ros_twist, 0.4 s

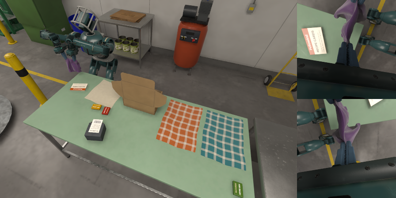R 433 -50 1036, 0 18 -98, 100 1 0, 2. L 432 51 1037, 1 -17 -99, -100 0 -1, 3. Base. Camera 1423 1106 1857, -65 -19 -74, -30 95 2

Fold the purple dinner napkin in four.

right_twist: {linear: {x: 0.000, y: 0.000, z: 0.000}, angular: {x: 0.00, y: 0.00, z: 0.00}}
right_gripper: {position: 0.004}
left_twist: {linear: {x: 0.000, y: 0.000, z: 0.000}, angular: {x: 0.00, y: 0.00, z: 0.00}}
left_gripper: {position: 0.005}
cmd_vel: {linear: {x: 0.002, y: 0.049}, angular: {z: -0.135}}
